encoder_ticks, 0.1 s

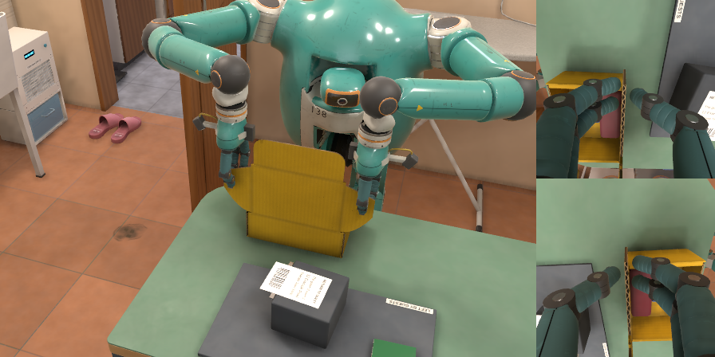R joints 96 52 -67 88 95 -96 -122, 512 -143 161, 1 0 -100, -100 0 -1, 11, tips 0 -14 146, 12 15 147, -12 14 147. L joints 95 50 -64 88 93 -98 -121, 512 133 162, 1 0 -100, 100 0 1, 10, tips 0 13 145, 12 -13 146, -12 -14 146. Torso joints 473. Base. Camera 1378 205 844, -77 -24 -59, -31 95 1
3137,2635,1291,3054,3125,952,658,11,0,-14,146,12,15,147,-12,14,147,3128,2615,1314,3048,3109,936,667,10,0,13,145,12,-13,146,-12,-14,146,473,0,0,2048

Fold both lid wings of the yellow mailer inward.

3137,2635,1291,3053,3125,952,657,4,0,-9,146,12,10,147,-12,9,147,3129,2614,1314,3046,3109,936,666,3,0,9,145,12,-9,146,-12,-10,146,473,0,0,2048
